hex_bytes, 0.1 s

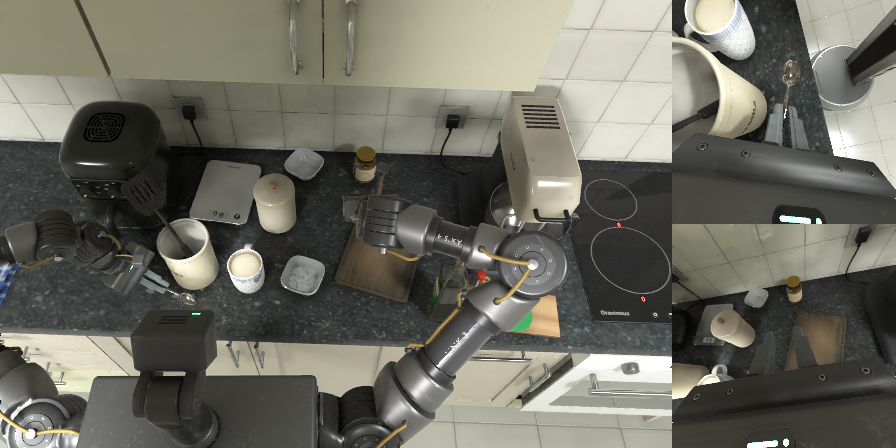R 79 908 673, -5 64 76, 100 0 7, 26. L -402 1109 546, 52 85 -4, -43 22 -87, 6. Base. Camera 1223, 1 84 55, 100 -2 0

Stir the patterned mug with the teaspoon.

800800800800800800C4977585682881788A74CF10800800800
